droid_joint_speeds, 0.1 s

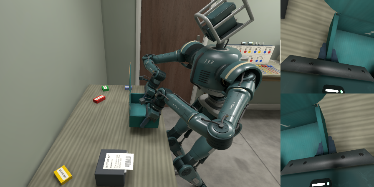R joints 71 36 -87 126 44 -99 99, 419 -117 66, 47 -12 -87, -22 -97 1, 9. L joints 68 40 -80 117 47 -80 63, 475 106 64, 47 -11 -88, -24 -97 -1, 10. Torso joints 349. Base. Camera 672 761 635, -23 -84 -49, -97 25 2

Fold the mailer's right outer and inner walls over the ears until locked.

[0.01, -0.03, 0.00, 0.01, 0.00, -0.03, 0.02, 0.92, -0.01, 0.03, 0.01, 0.03, 0.00, 0.01, 0.00, 0.92, 0.000, 0.090, -0.114, -0.17]
